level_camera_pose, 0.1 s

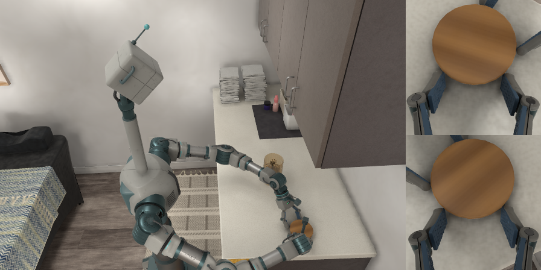R 358 1282 760, 23 79 57, 93 1 -38, 70. L 351 1282 853, 32 79 -52, -85 0 -52, 72. Base. Camera 1299, -4 64 77, 100 7 0
R590820440523579557593501462070 L588821463532579448415500448072 B500500500

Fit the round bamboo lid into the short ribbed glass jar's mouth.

R589820441522579557593501463069 L588821462532579447415500448070
